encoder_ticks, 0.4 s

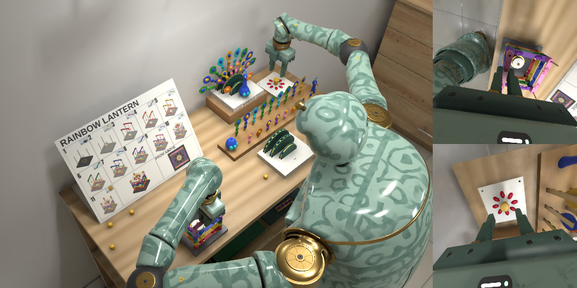R joints 111 69 -107 60 -112 99 -114, 521 -599 85, 1 0 -100, -96 27 -1, 44. L joints 101 43 -82 131 132 -118 20, 393 151 134, 0 0 -100, 96 -29 0, 11. Torso joints 220. Base. Camera 55 659 1166, 33 -56 -76, -86 -51 0
3310,2831,829,2731,768,3169,745,44,3202,2540,1111,3535,3555,705,2278,11,220,0,0,2048

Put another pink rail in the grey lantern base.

3222,2821,846,2710,817,3079,765,36,3163,2542,1103,3540,3505,717,2271,0,220,0,0,2048
